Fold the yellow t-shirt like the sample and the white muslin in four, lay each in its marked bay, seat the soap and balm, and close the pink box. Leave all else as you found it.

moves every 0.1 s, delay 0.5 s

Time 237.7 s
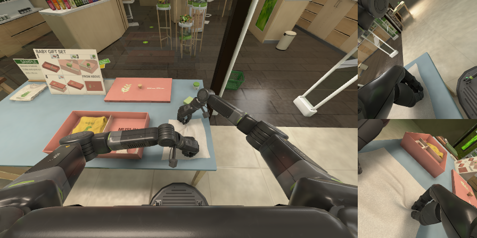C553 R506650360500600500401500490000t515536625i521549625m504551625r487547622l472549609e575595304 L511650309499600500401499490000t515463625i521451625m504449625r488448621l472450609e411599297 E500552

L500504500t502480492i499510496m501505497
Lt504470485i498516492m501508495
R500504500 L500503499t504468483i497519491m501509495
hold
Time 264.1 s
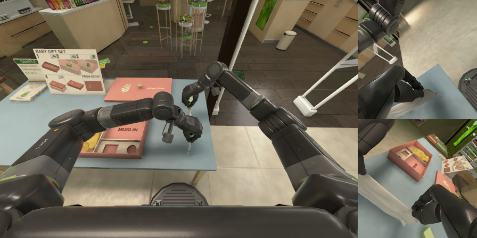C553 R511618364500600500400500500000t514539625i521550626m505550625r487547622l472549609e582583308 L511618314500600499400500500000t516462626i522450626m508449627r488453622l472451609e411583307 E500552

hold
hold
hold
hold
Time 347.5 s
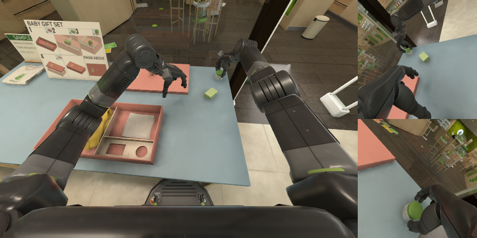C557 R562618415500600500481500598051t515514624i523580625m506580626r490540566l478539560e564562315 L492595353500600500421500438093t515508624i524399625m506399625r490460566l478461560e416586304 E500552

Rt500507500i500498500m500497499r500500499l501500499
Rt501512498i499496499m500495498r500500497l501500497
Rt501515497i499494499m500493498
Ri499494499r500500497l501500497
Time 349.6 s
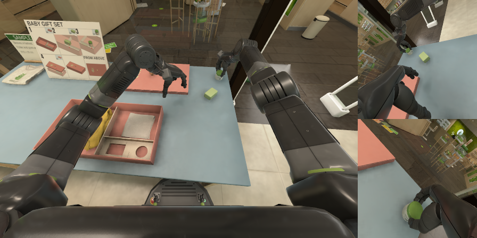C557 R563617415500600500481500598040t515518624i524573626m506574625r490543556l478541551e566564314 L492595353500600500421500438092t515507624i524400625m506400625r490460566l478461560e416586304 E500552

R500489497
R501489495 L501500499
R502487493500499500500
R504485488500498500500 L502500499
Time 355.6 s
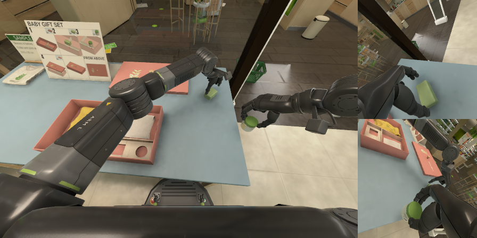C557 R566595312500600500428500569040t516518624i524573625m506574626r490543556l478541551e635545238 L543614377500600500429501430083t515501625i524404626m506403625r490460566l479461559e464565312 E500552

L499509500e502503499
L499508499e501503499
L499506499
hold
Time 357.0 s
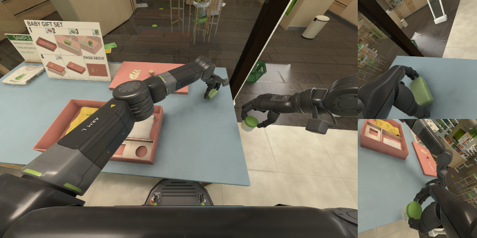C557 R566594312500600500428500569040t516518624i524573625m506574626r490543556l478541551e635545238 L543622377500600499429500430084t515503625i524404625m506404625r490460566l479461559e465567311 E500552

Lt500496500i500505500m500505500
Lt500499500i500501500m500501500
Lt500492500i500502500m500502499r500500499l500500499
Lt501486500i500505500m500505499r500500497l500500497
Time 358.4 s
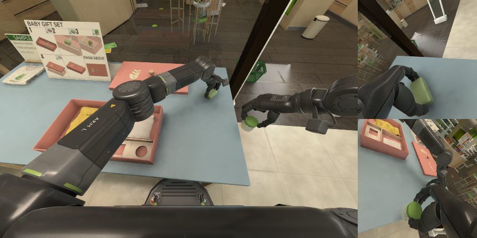C557 R566594312500600500428500569040t515518625i524573625m506574626r490543556l478541551e635545238 L543622377500600499429500430065t515495625i523414625m506414625r490460561l479460555e465566311 E500552

L499496499
R499500499501500500500 L498493499
L498492499501500500500r499498499l500499500
R499500499 L497491498
R498500500 L497490497
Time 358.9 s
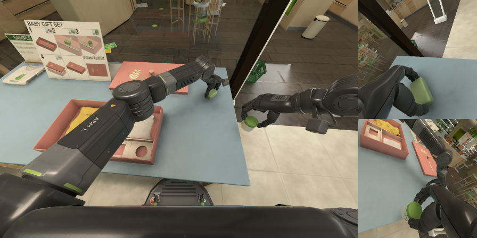C557 R566594312500600500428500569040t515518625i524573625m506574626r490543556l478541551e635545238 L543622377500600499429500430065t515495625i523415625m506414625r490459558l479460553e465566311 E500552

L496488497
L494485496500501500500
L489482493500502500500
R498500499 L484480489500503500500
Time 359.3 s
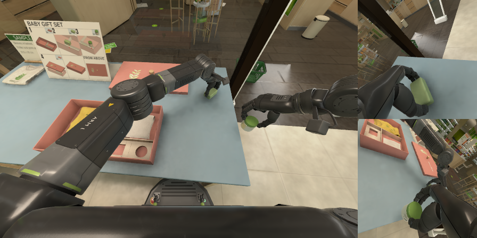C557 R566594312500600500428500569040t515518625i524573625m506574626r490543556l478541551e635544237 L543619377500600500429500430065t515495624i523415625m506414625r490458556l478458551e464565312 E500552

R497500500 L478478485500505500500
L475477482499506500500
L472479480499507500500
R498500500 L470483479499507500500e460492501
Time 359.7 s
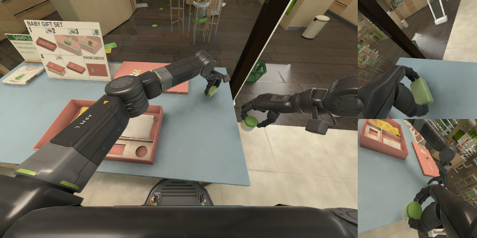C557 R566594312500600500428500569040t515518625i524573625m506574626r490543556l478541551e635545238 L542615376500600500429500430065t515495624i523415625m506414625r490457556l478458551e460564313 E500552

R496500501 L468487478500507500500e458493499
R495500501 L465489476499508500500
R494501502 L462492473499509500500
R493500502 L459491471499510500500
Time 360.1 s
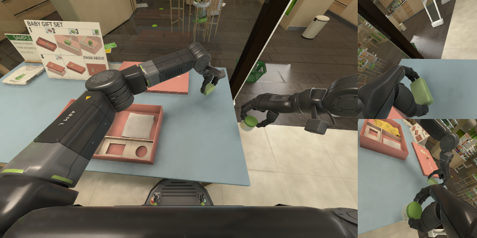C557 R566594312500600500428500569040t515518625i524573625m506574626r490543556l478541551e635546238 L533605369500600501424501435065t515495624i523415625m506414625r490457556l478458551e444560316 E500552

R491500503 L455493469499511500500
R490500504500499500500 L453493468499511500500
R488500504 L451494466499511500500e450498480
R487500503 L452495465499512501500e451497477
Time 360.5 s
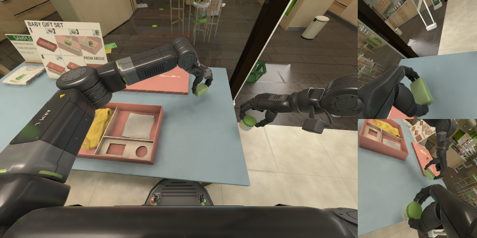C557 R565594313500600500428500569040t515518625i524573625m506574626r490543556l478541551e635551240 L521600361500600501418501443065t515495624i523415625m506414625r490457556l478458551e427559315 E500552

R487501502 L451496465499512501500e452498473
R486501502500499499500t502515497i499493499m500493498 L453498467499511500500e456500471
R486500502 L454499468499510500500
R484500501500499500500 L456501468499510500500
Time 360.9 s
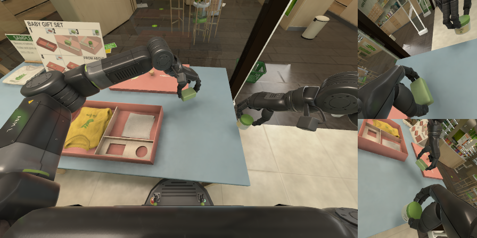C557 R562594315500600500428500569040t515518625i524573625m506574626r490543556l478541551e634559244 L506597351501600501411501454065t515495624i523415625m506414625r490457556l478458551e412560311 E500552

R482500500500499500500 L456501468499510500500
R480500500 L456502468499510500500
R478500500501498500500 L456503469499510500500
R476500500 L456503469499509500500
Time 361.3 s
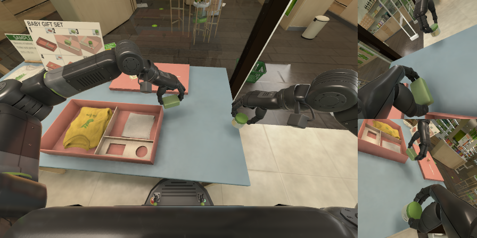C557 R556594316500600500427500568040t515518625i524573625m506574626r490543556l478541551e630570253 L485595336500600501405501469065t515495624i523415625m506414625r490457556l478458551e389559297 E500552

R475501499500498500500 L458503470499509500500t502485500
R474500499 L460503471499508500500
R475500499500499500500 L464504474499508500500
R476500499500499500500 L467504476499507500500
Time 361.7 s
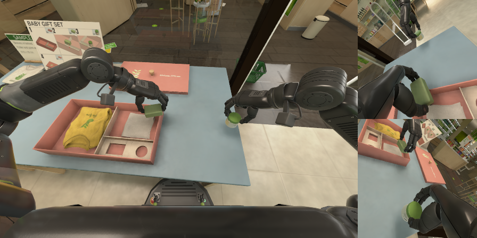C557 R550594316500600500426500567040t516519624i524573625m506574626r490543556l478541551e627575259 L470594325500600501402500480065t515495624i523415625m506414625r490457556l478458551e378559286 E500552

R478501499500498500500 L472505479500506500500
R479501499t500515497 L476505482500505500500
R481501499 L481505484499504500500
R482500498500499500500 L484506486499503501500
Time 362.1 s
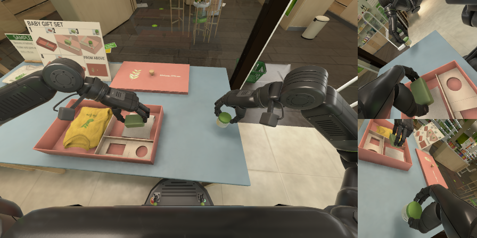C557 R541594316500600500425500566040t516519624i524573625m506574626r490543556l478541551e621580269 L453595313500600501400500492065t515495624i523415625m506414625r490457556l478458551e367558269 E500552

R484500497 L486508487500503501500t500484500i500508500
R485501497500499500500 L487510488500503500500
R485501497500499501500 L489511490
R486500496 L491512491499502500500
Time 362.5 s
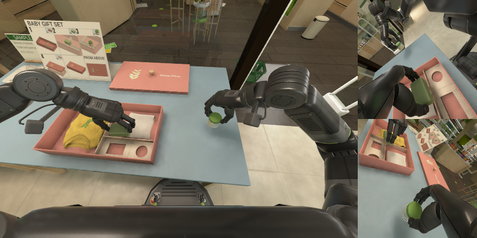C557 R531594316500600500423500564040t516519624i524573625m506574626r490543556l478541551e613584279 L441597304501600501400501501065t516495624i523415625m506415625r490457556l478458551e362554252 E500552

R487500496501499500500 L492513492500502501500
R488501495 L493513493
R489501496500499500500 L494513494500501500500
R489501496 L496512494
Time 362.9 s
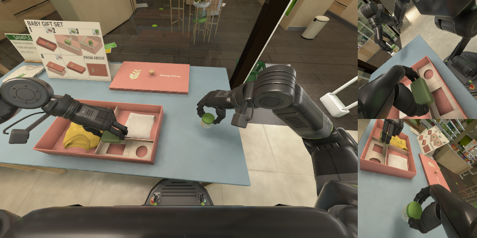C557 R525594315500600500423500563040t516519624i524573625m506574626r490543556l478541551e609586283 L436600299500600501400500505065t515495625i524415626m506414625r490457556l478458551e361553246 E500552

R490500497500499500500 L497512496500501500500
R491501496500499500500 L498511497
L499507498
hold
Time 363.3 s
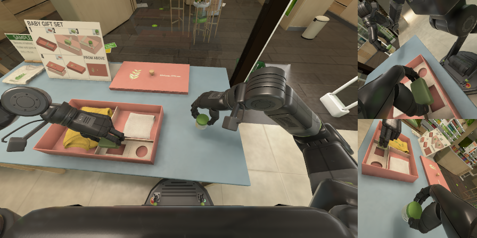C557 R519594313500600501422500562040t516519624i524573625m506574626r490543556l478541551e603587288 L432605296500600500400500507065t515495625i524415626m506414625r490457556l478458551e360551241 E500552

hold
hold
hold
Rt499515497
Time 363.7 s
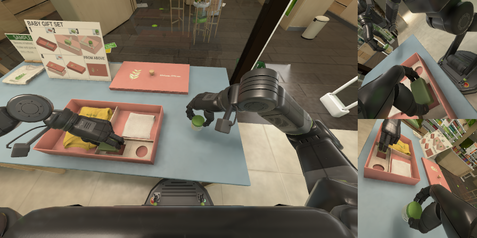C557 R515593312500600501421500561040t516519624i524573625m506574626r490543556l478541551e601587290 L431609294500600500400500508065t515495625i524415626m506414625r490457556l478458551e360551240 E500552

R501501500 L501501501
hold
L501501501
R501501500
hold
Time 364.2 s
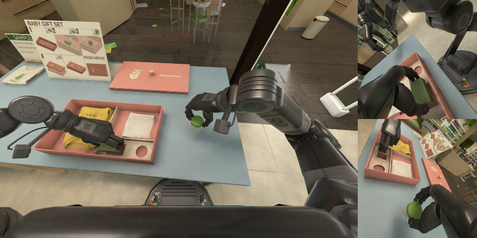C557 R515593312500600500421500561040t515519624i524573625m506574626r490543556l478541551e600587291 L431609294500600500400500508065t515495625i524415626m506414625r490457556l478458551e360551240 E500552

hold
L501502500
L501504501
Rt502515497 L501506501
L500507501
L501508501500499500500
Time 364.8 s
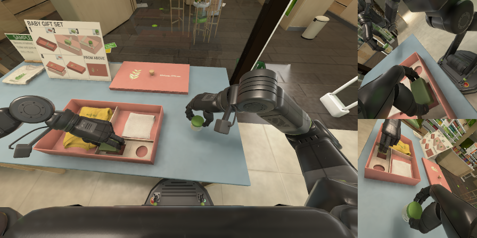C557 R515594312500600500421500561040t514519624i524573625m506574626r490543556l478541551e601587290 L431609294500600500400500508065t515495625i524415626m506414625r490457556l478458551e360551240 E500552

L501508501
L501508501
L500508501
L500508500
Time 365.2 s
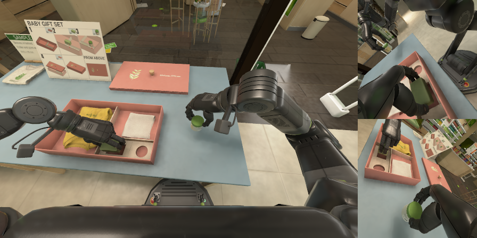C557 R515594312500600500421500561040t515519624i524573625m506574626r490543556l478541551e601587290 L431611295500600500400500508065t515495625i524415626m506414625r490457556l478458551e360552241 E500552

L500508500
L501507500
L501506500
hold
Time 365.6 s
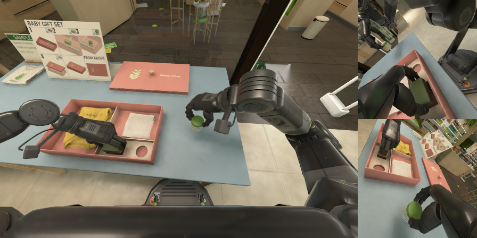C557 R515594312500600500421500561040t515519624i524573625m506574626r490543556l478541551e601587290 L431614295500600500400500507065t515495625i524415626m506414625r490457556l478458551e360552242 E500552

hold
Lt499484499
hold
hold
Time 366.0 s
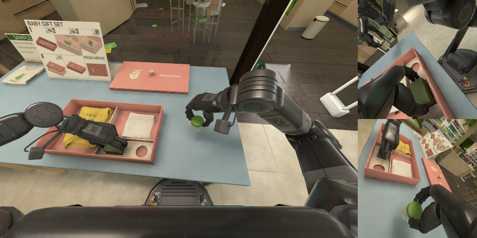C557 R515594312500600500421500561040t515519624i524573625m506574626r490543556l478541551e601587290 L431617295500600500400500507065t515495625i524415626m506414625r490457556l478458551e360553242 E500552

L500502500
L500503500
L500504500t501485500m500507500
L500501500
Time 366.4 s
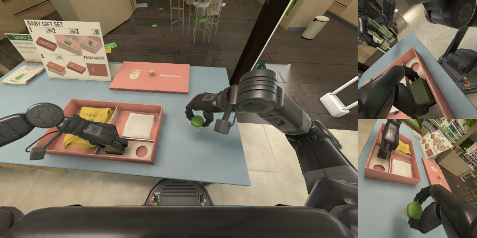C557 R515594312500600500421500561040t515519624i524573625m506574626r490543556l478541551e601587290 L431617295500600500400500507065t514495625i524415626m506414625r490457556l478458551e360553242 E500552

hold
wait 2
Lt502485499
L500501500
hold
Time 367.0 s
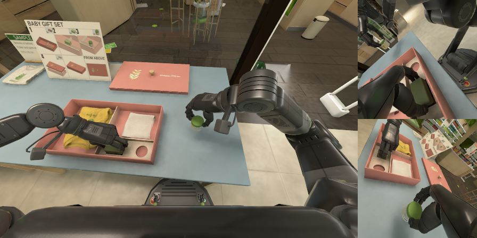C557 R515594312500600500421500561040t515519624i524573625m506574626r490543556l478541551e601587290 L431617295500600500400500507065t514495624i524415626m506414625r490457556l478458551e360553242 E500552

L500499500499501500500
L500498500
L500498499
L499500498
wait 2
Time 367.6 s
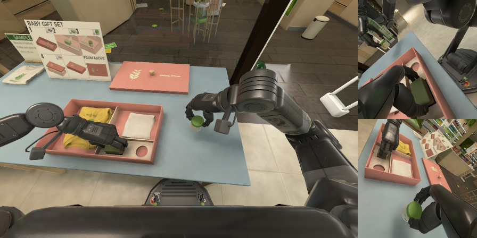C557 R515594312500600500421500561040t515519624i524573625m506574626r490543556l478541551e601587290 L431617295500600500400500508065t515495624i524415626m506414626r490457556l478458551e360553242 E500552

L500502500
hold
hold
L501500500
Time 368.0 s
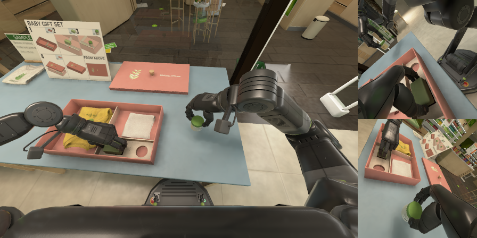C557 R515594312500600500421500561040t515519624i524573625m506574626r490543556l478541551e601587290 L431616295500600499400500508065t515495624i524415626m506414626r490457556l478458551e360553242 E500552

hold
L501501500
L501502500501499500500
L501503500
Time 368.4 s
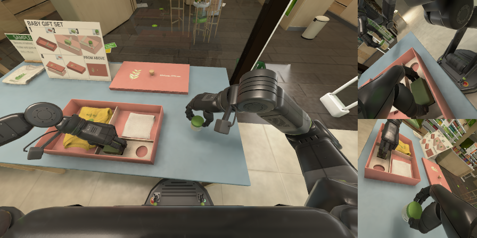C557 R515594312500600500421500561040t515519624i524573625m506574626r490543556l478541551e601587290 L431617295500600499400500508065t515495624i524415626m506414626r490457556l478458551e360553242 E500552

L501504500
L501505500
L500505500
L500505499
L500500499
Lt503484500
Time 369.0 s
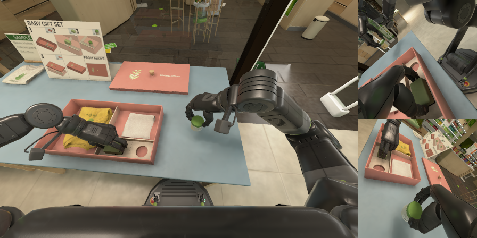C557 R515594312500600500421500561040t515519624i524573625m506574626r490543556l478541551e601587290 L431617295500600500400500507065t515495624i524415626m506414626r490457556l478458551e360553242 E500552

hold
hold
hold
hold
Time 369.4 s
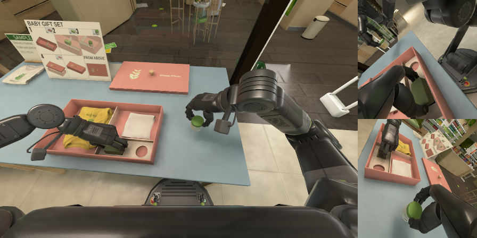C557 R515594312500600500421500561040t515519624i524573625m506574626r490543556l478541551e601587290 L431618295500600500400500507065t514495624i524415626m506414626r490457556l478458551e360553242 E500552

hold
L501500500
hold
Lt500484500
L501501501
L501502501
L501503500
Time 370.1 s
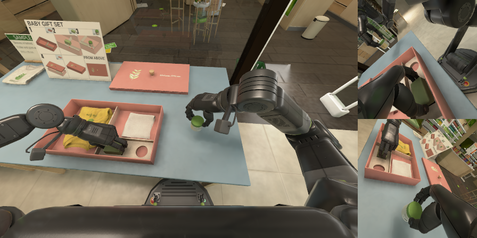C557 R515594312500600500421500561040t515519624i524573625m506574626r490543556l478541551e601587290 L431618295500600500400500507065t516495624i524415626m506414626r490457556l478458551e360553242 E500552

L501504500
L501504499
Rt502515497 L500504499
L500500499
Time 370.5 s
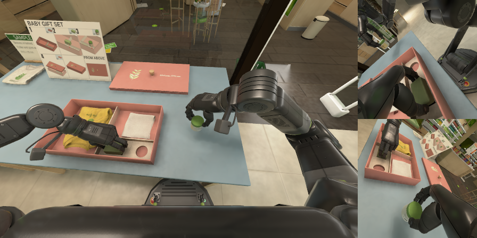C557 R515594312500600500421500561040t515519624i524573625m506574626r490543556l478541551e601587290 L431618295500600500400500507065t516495625i524415626m506414626r490457556l478458551e360553242 E500552

hold
hold
hold
hold
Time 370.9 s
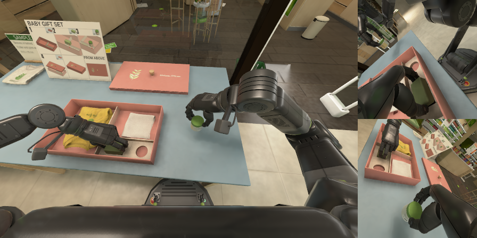C557 R515594312500600500421500561040t515519624i524573625m506574626r490543556l478541551e601587290 L431618295500600500400500507065t515495625i524415626m506414626r490457556l478458551e360553242 E500552

hold
L500500500t503484499
L500499500500499500500
L500499501501499500500
L500499501502500500500
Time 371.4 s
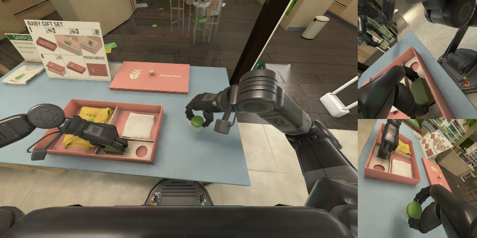C557 R515594312500600500421500561040t516519624i524573625m506574626r490543556l478541551e601587290 L431618295500600500400500507065t515495625i524415626m506414626r490457556l478458551e360553242 E500552

L500499500504500499500t500485499m499508498
L500500499504500499500
L500501499503500500500
hold
hold
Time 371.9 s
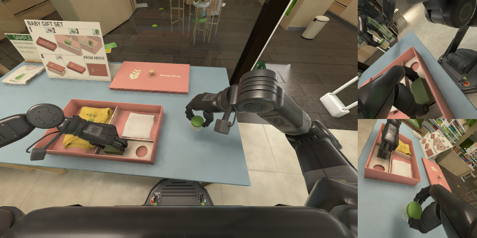C557 R515594312500600500421500561040t516519624i524573625m506574626r490543556l478541551e601587290 L431618295500600500400500507065t517495624i524414626m506414626r490457556l478458551e360553242 E500552

L500500500501500500500t499484500m500507499
L500501500503500499500
Rt500514497 L500501499505500499500
L501502498506500499500
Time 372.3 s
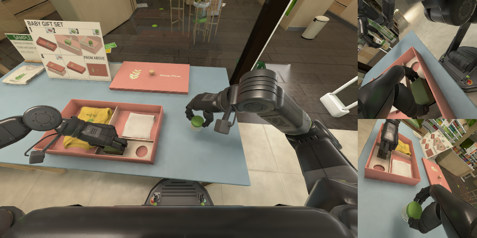C557 R515594312500600500421500561040t516519624i524573625m506574626r490543556l478541551e601587290 L431617295501600505400500507065t516495624i524414626m506415625r490457556l478458551e360552240 E500552

L501502498506499500500
L501502499505499500500
L500502499
L500503500
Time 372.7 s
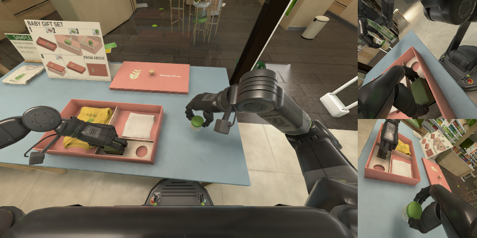C557 R515594312500600500421500561040t516519624i524573625m506574626r490543556l478541551e601587290 L431617295501600508400501507065t515495624i524415626m506414625r490457556l478458551e360551238 E500552

L500504500
hold
L500503500501500500500
L501503500
